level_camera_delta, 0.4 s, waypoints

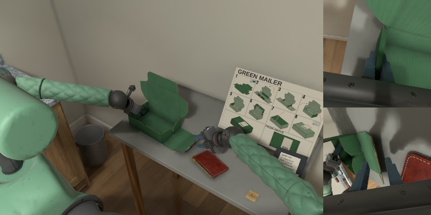R 94 962 935, -59 61 53, 45 79 -41, 34. L -175 975 1190, 43 76 48, 74 0 -67, 9. Base. Camera 1007, -5 63 78, 100 7 0

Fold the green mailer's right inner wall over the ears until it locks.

R485511510503501503500 L500501500500500500491 B500500500
